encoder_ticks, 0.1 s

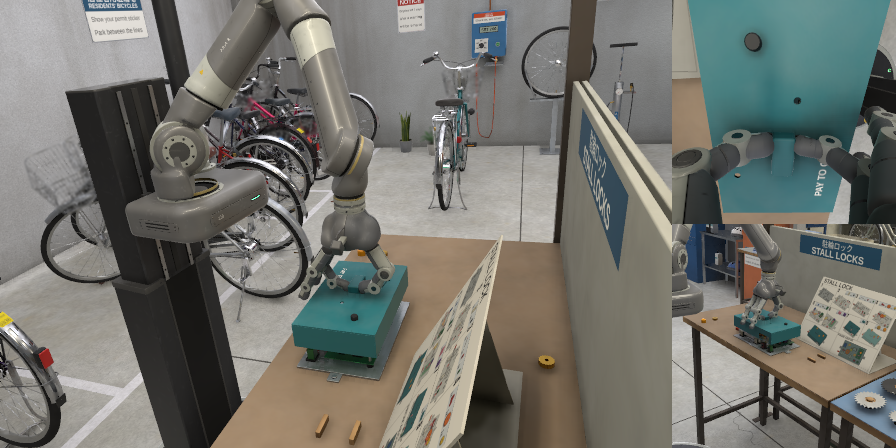R joints -43 37 -50 128 36 44 119, 463 -9 103, -4 -1 -100, -99 -14 4, 17, tips 0 -21 157, 30 98 176, 0 19 159, -30 98 176. Torso joints 851. Base. Camera 874 -759 599, -47 80 -38, 88 47 -10
1563,2473,1485,3505,2455,2550,3400,17,0,-21,157,30,98,176,0,19,159,-30,98,176,851,0,0,2048

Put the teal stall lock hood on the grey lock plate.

1578,2486,1505,3507,2484,2531,3387,3,0,-6,149,30,98,176,0,-5,145,-30,98,176,851,0,0,2048
